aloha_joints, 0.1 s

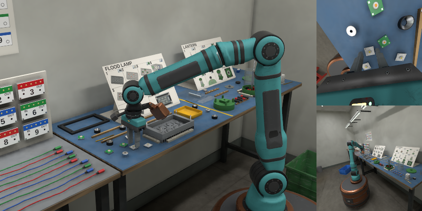R joints -45 3 110 0 66 142, 486 424 30, 0 0 -100, 99 -13 0, 36. Base. Camera -509 1401 730, 62 -70 -36, -75 -66 1
[-0.786, 0.052, 1.926, -0.004, 1.159, 2.487, 0.33, 0.000, 0.000, 0.000]

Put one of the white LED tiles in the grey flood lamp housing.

[-0.786, 0.058, 1.945, -0.004, 1.133, 2.487, 0.33, 0.000, 0.000, 0.000]
